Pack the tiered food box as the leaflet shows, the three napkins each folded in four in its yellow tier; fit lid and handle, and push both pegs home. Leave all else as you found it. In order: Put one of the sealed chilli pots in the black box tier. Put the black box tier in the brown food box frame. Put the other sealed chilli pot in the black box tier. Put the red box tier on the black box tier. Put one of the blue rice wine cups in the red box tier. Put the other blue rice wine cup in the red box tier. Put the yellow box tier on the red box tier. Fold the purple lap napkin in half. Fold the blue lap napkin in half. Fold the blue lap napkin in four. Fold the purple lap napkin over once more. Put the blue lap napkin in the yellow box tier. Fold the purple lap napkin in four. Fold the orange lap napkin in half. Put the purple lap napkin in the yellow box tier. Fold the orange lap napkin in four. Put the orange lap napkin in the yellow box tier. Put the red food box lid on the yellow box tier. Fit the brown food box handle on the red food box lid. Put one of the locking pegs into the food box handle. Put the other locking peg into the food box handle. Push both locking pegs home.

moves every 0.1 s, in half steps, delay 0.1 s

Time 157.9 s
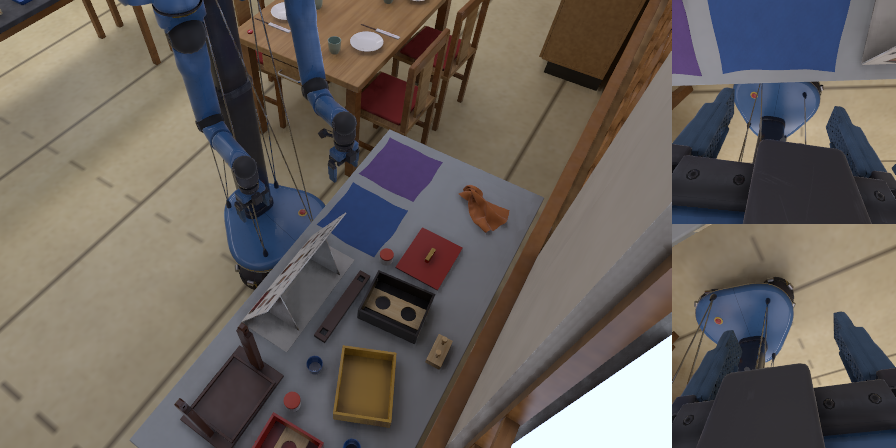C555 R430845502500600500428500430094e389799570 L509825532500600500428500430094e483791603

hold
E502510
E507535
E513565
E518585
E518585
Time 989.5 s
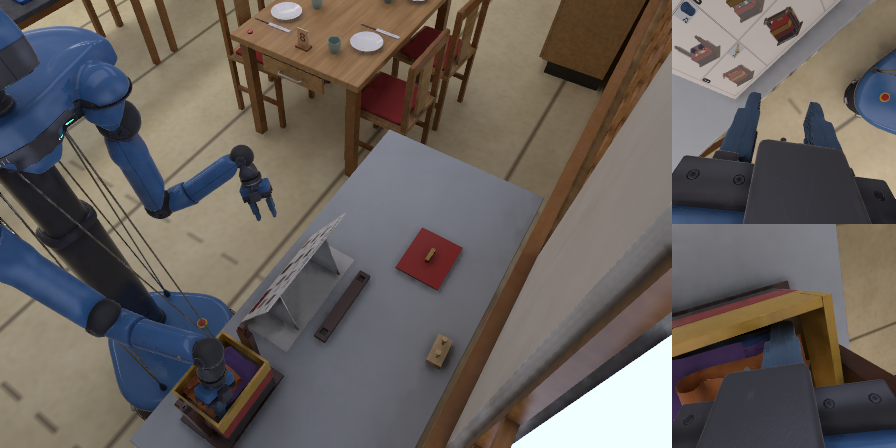C555 R424839328499592462443469424000e350793377 L444832487526590465404524489045e358811485

R495508503
R493504504
R492502505
R492500505501500502500
R492500505
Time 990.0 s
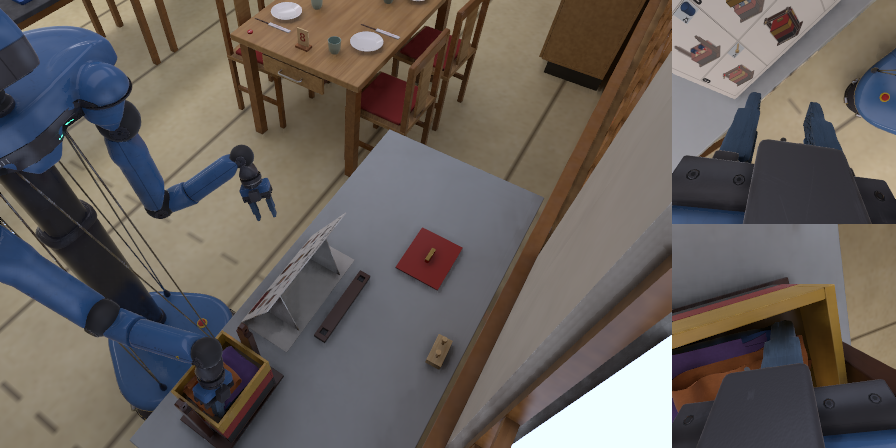C555 R423840329499593462443469424000e348794378 L444832487526590465404524489045e358811485

R493500504
R493500504
R492500505
R492500505
R493500504
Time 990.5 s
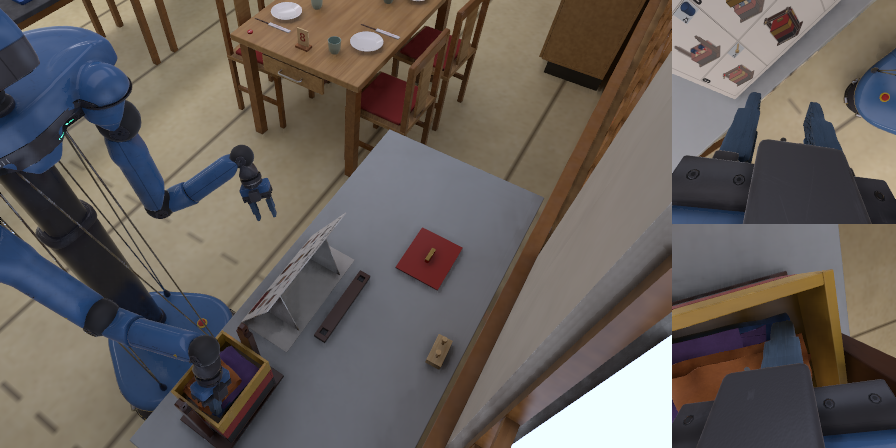C555 R421840330499593462443469424000e346796379 L444832487526590465404524489045e358811485

R494498506
R494496506
R495492503
R498490501
R501488502
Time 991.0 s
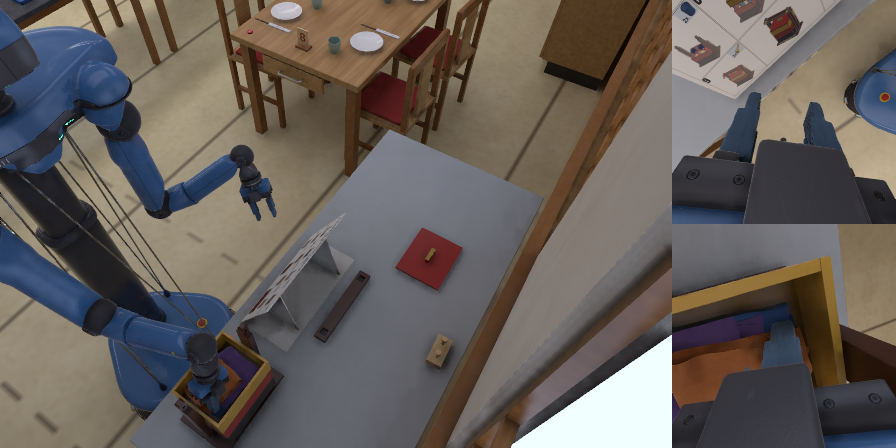C555 R419839332499593462443469424000e345797379 L444832487526590465404524489045e358811485

R501488502
R499488503
R499488503
R501490502
R499490503
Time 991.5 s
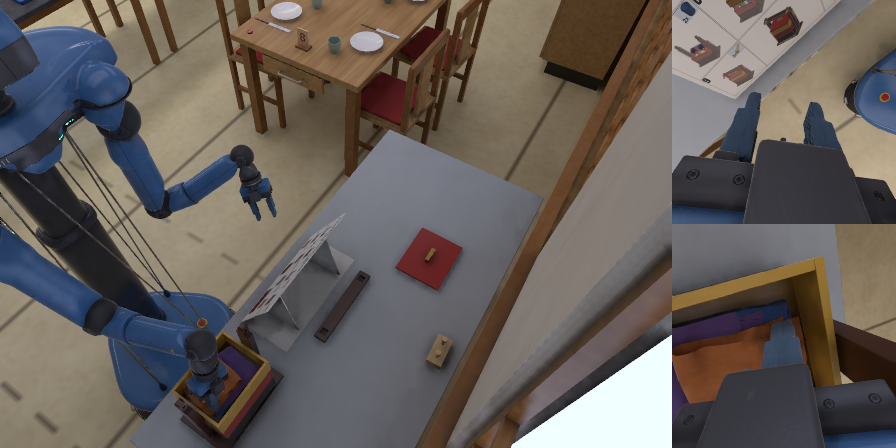C555 R420836332499593462443469424000e346796379 L444832487526590465404524489045e358811485

R499488506499500498500
R499490506501500497500
R497490507
R497492507502498499500
R495494508501498497500
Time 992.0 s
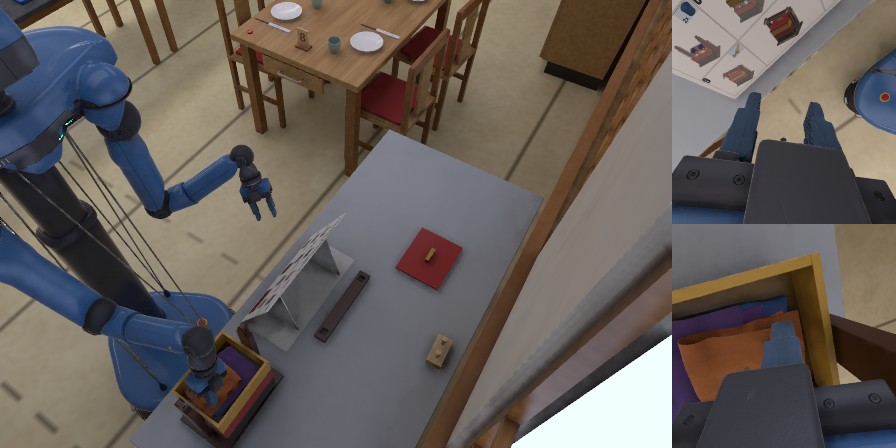C555 R419833334500593463442470424000e345797380 L444832487526590465404524489045e358811485

R495492508501500497500
R495492508502500499500
R497492507502500496500
R497494507
R495494508501498497500
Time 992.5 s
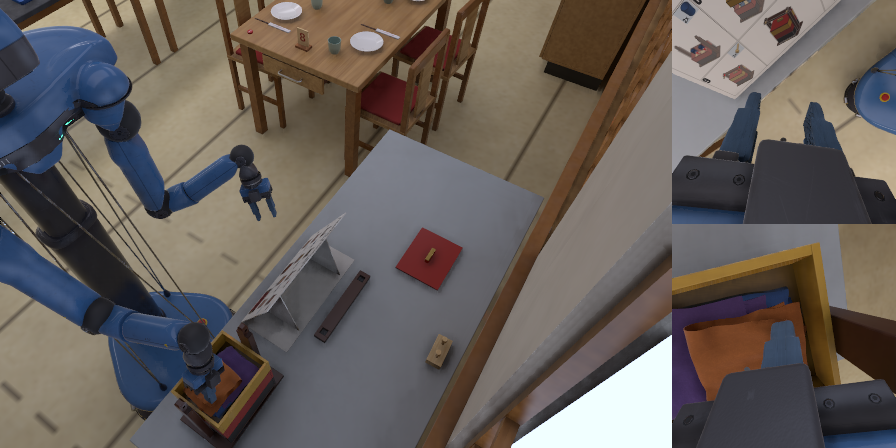C555 R418831336503593464442472423000e343798381 L444832487526590465404524489045e358811485

R497492509502498499500
R497492509503500498500
R498492508502500496500
R495494508
R495492508501500497500
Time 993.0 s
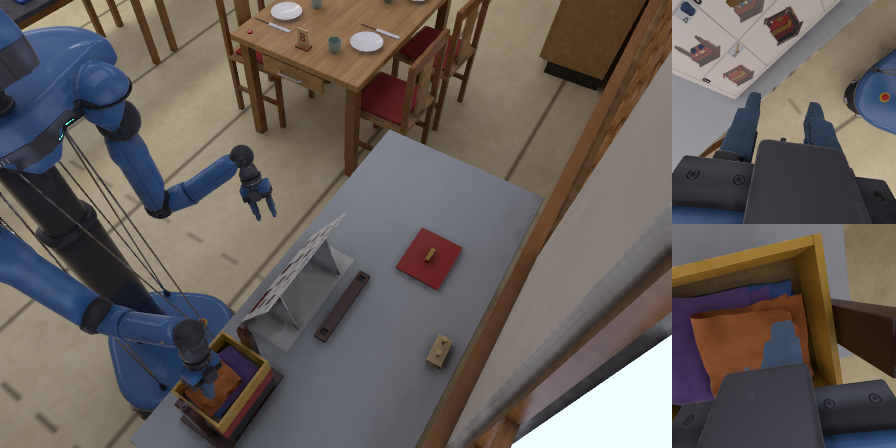C555 R418830338506594465442475422000e342799382 L444832487526590465404524489045e358811485

R495492508502498496500
R495494508
R495494508501500497500
R497492509501500497500
R498492508
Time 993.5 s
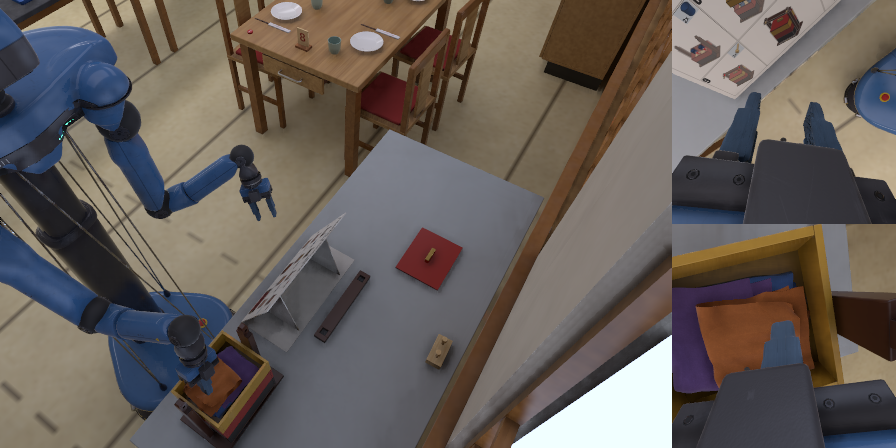C555 R416828341509594467442478422000e340800383 L444832487526590465404524489045e358811485

R497492507503500498500
R495492508502500496500
R495492508501498497500
R495494508501498497500
R495494508
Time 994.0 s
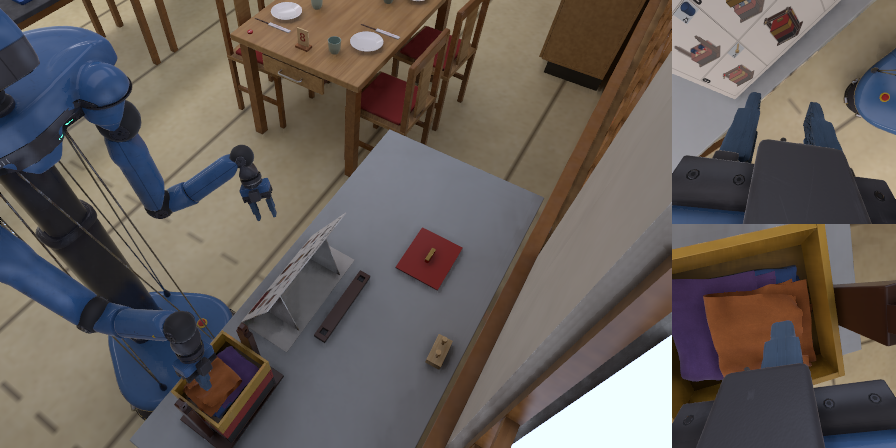C555 R416826342511594468442480421000e339801383 L444832487526590465404524489045e358811485

R497494509503500498500
R498492508502500496500
R497492507
R495492508502498499500
R495492508503498498500
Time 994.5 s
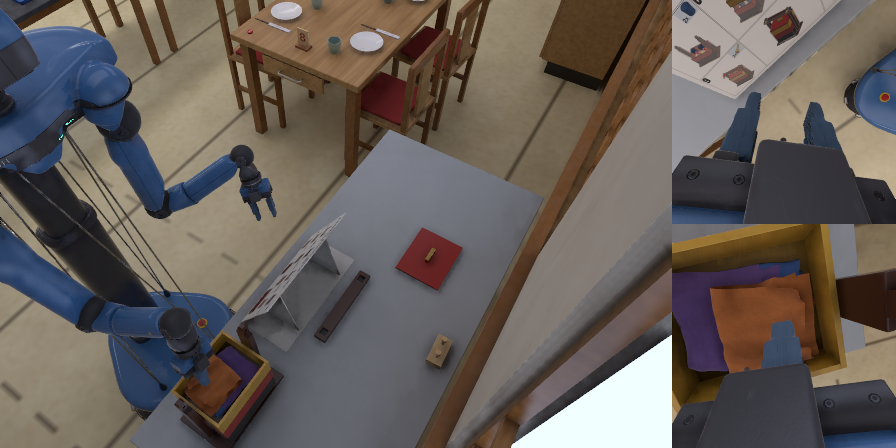C555 R415824345514594470442483420000e337802384 L444832487526590465404524489045e358811485

R495492508502500496500
R495494508
R495494508501500497500
R497492507
R497492509502498496500
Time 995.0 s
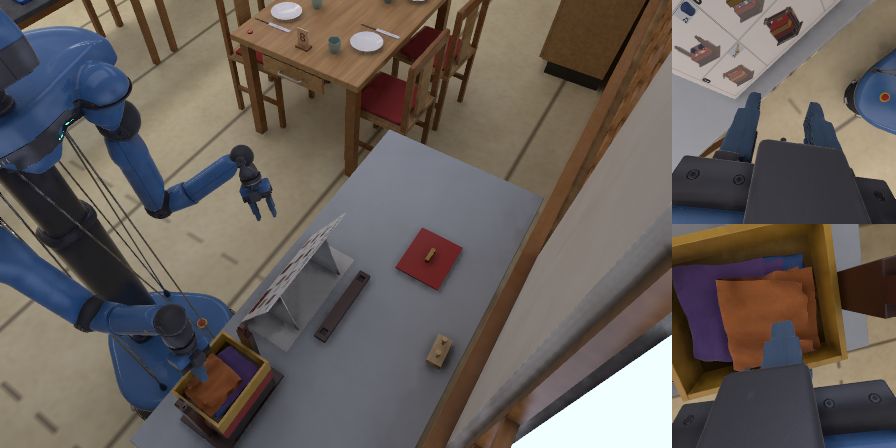C555 R413822347517594471442485420000e335803385 L444832487526590465404524489045e358811485

R497492507
hold
R500498500
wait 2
R492500510501500497510
R482500521501500494511
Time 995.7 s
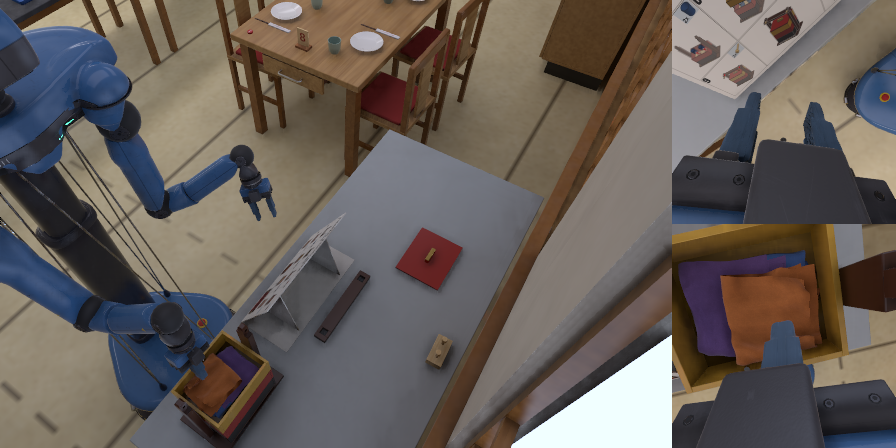C555 R413821348518594472442487419000e334803385 L444832487526590465404524489045e358811485

R473498532501498494500
R468498539502498492514
R464498544502498492500
R459498548503498491509
R459500550502496489500
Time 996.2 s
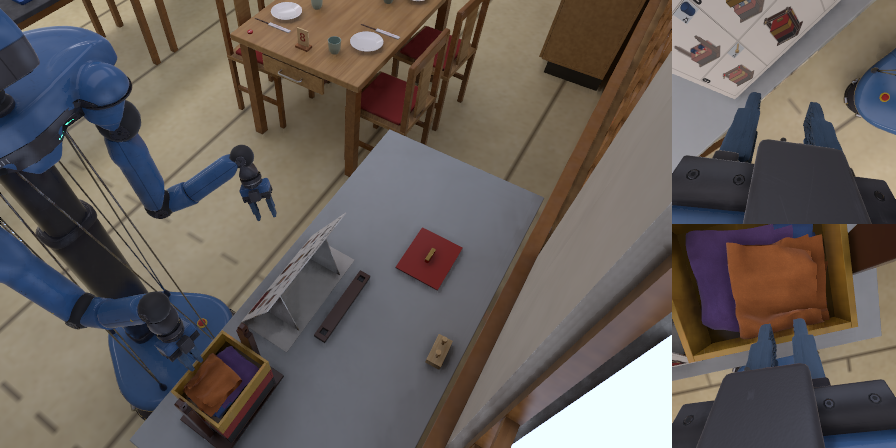C555 R406820357525593473443492418020e325807389 L444832487526590465404524489045e358811485

R460500549502496489509
R463500553503498491500
R465504556505498492507
R470508557508496495500
R477512560509494496506
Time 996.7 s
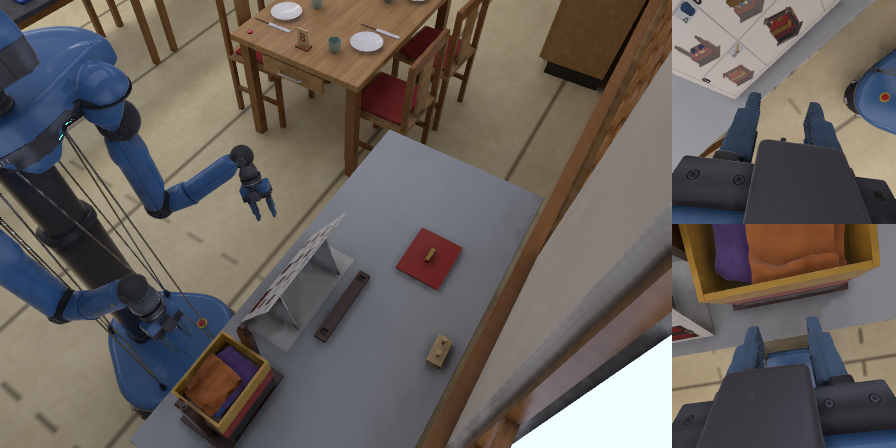C555 R395821372535591476445499417045e309811394 L444832487526590465404524489045e358811485

R482516564511494498500
R484518565512494500506
R487518565513492501500
R487518565514492500506
R487518565514494500500
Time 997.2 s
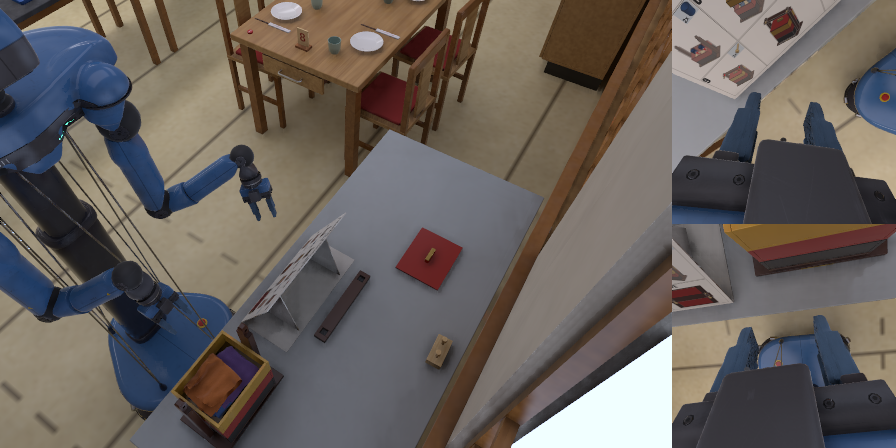C555 R390825392537592489450510414063e299811395 L444832487526590465404524489045e358811485

R487518565513494501504
R488516560513492501500
R490514551512494500503
R492512543510496501500
R494508532507496500500
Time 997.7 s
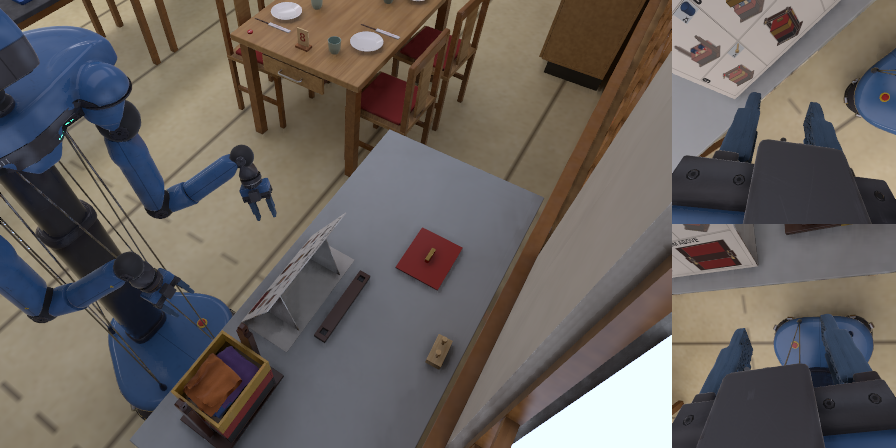C555 R388830407538593501455519413070e295811395 L444832487526590465404524489045e358811485

R496504517
hold
hold
hold
B500501500
R500500500 B500504500
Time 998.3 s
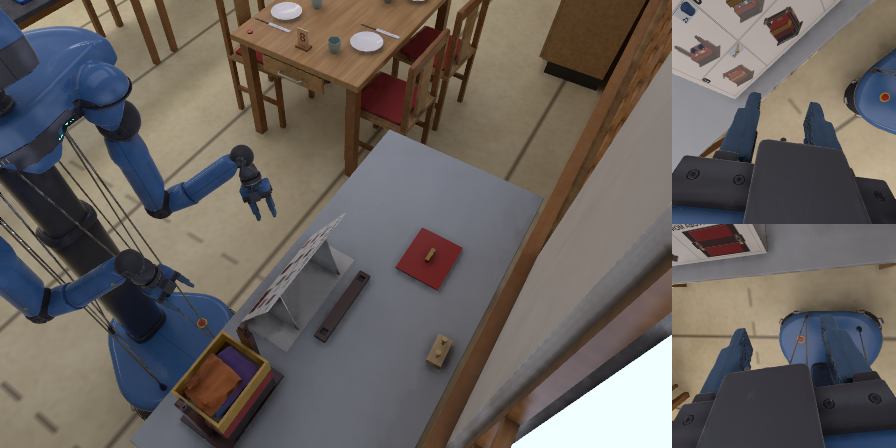C555 R387831411538593504456522413070e294811395 L444832487526590465404524489045e358811485

B500508500
L502500503 B500513500
B500517500
B500521500
B500525501
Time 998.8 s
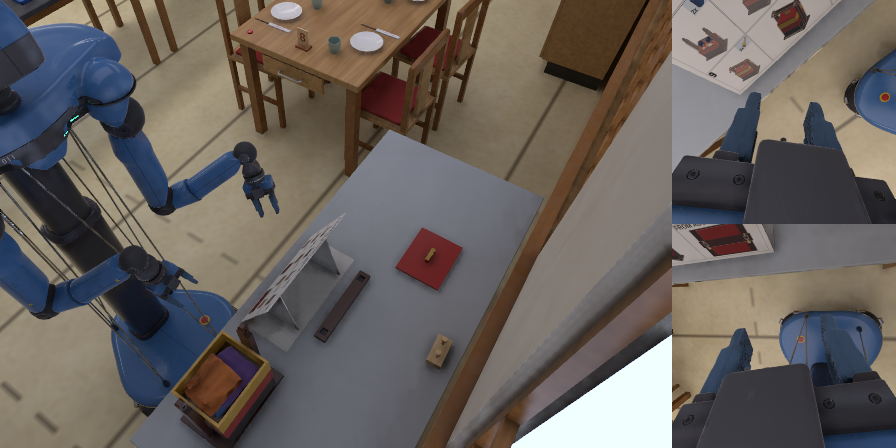C555 R390831415538593504456522413070e297811399 L447832492527590465404524489045e362811490

B501529501
B501532500
B500536500
B500539501
B501542501
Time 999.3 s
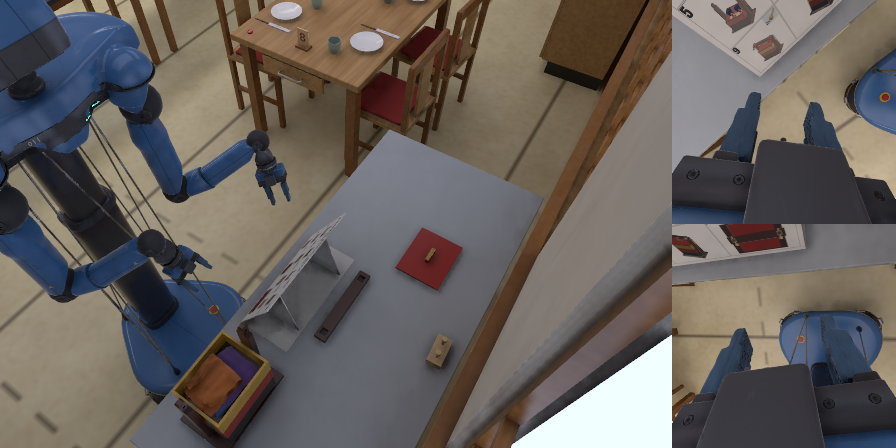C555 R401831431538593504456522413070e309811417 L457832507527590466404524489045e373811508

B501545501
B500548500
B500550500
B501552501
B501554501
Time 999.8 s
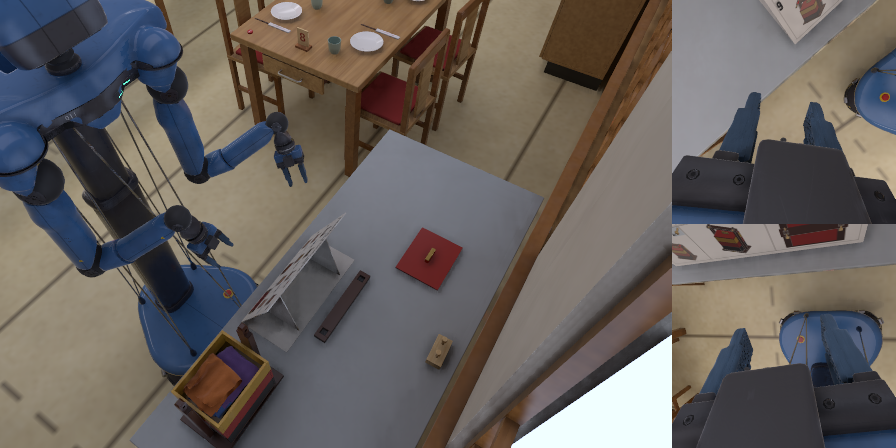C555 R414831451537593504456522413070e321811434 L470832527527590465404524489045e385811525

B500556501
B500557501
B501557501
B501557500
B501557500
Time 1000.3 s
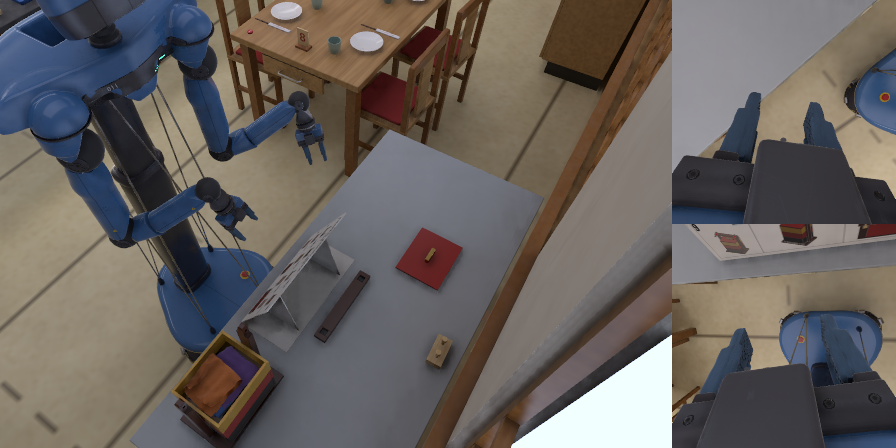C555 R431831477537593504457522412070e339811460 L488832554527590465404524488045e402811551

B500557501
B500557501
B501556501
B501555501
B500554501
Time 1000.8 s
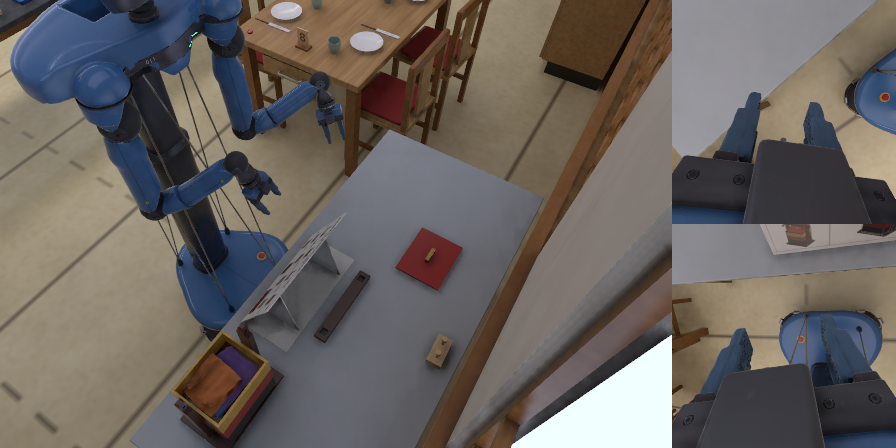C555 R449831503537593504457522412070e357811486 L505832581527590466404524488045e420811578

B500552500
B501550500
B501547501
B500545501
B500542501
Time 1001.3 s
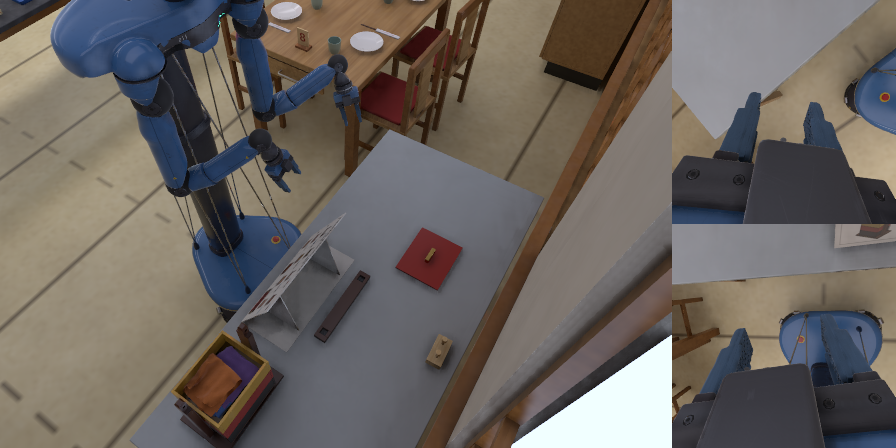C555 R465831528537593504457521412070e373811510 L521832605527590466404524488045e436811602

B501539501
B501535500
B500532500
B500528500
B500524500
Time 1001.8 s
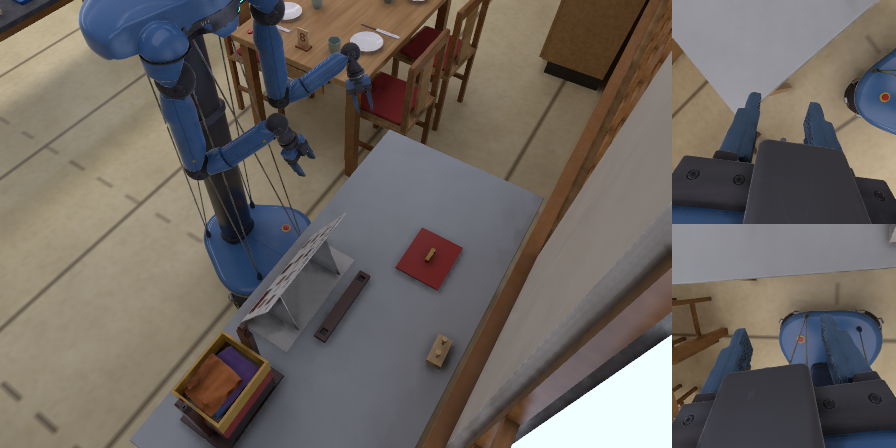C555 R478831547537593505457521412070e386811530 L533832624527590466404524488045e449811622

B500520501
B500516501
B500512500
B500508500
hold
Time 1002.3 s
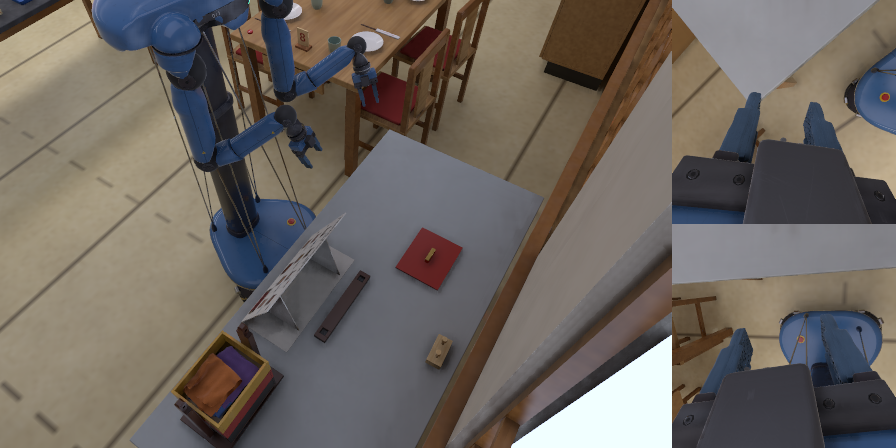C555 R483831555537593505458521412070e390811537 L538832632527590466404524488045e453811629

B503504495
B507510485
B513518473
B519525461
B525532451
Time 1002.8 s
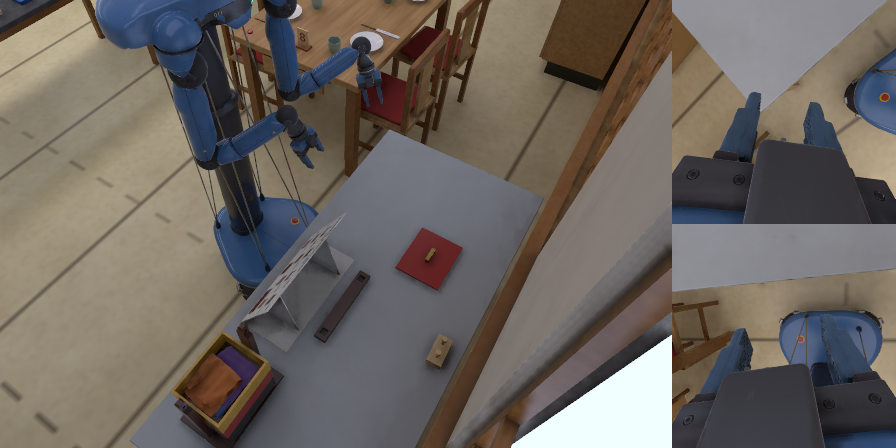C555 R486831552538592503452522415070e394811541 L546831626525590464403525493045e464811628

B529538442
B533542435
L500500497 B536544429
B537545426
B538546424
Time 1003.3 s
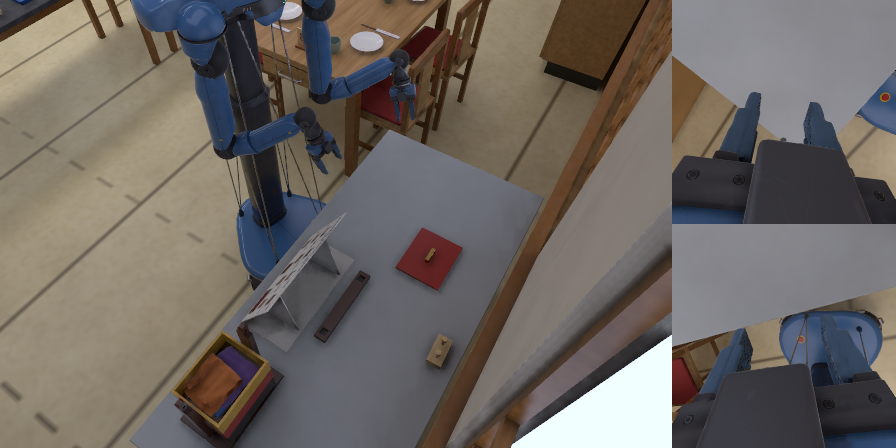C555 R500831544537593494435521427070e406811552 L575832603517590459404524514045e492811623

B537546426
B535545430
B532542435
B529537441
B524531450
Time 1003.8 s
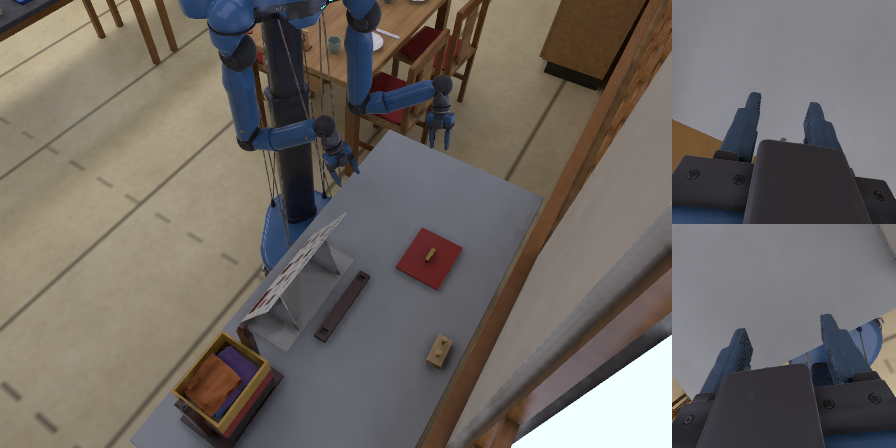C555 R515831527534593484416521449070e429811562 L604832561504590457412524542045e533811603

B519524461
B513517473
B507510485
R495498502500500500500
hold
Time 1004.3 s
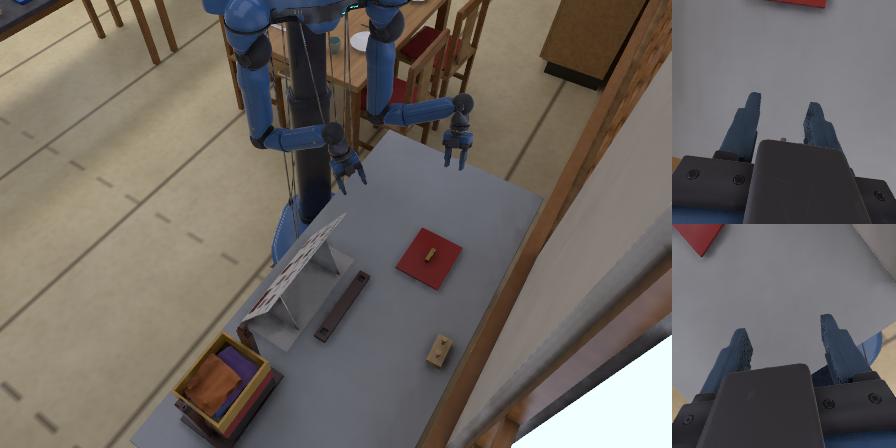C555 R519831519532593480411521459070e436811564 L611832543499590457418524552045e543811595

R497498503
hold
hold
hold
hold
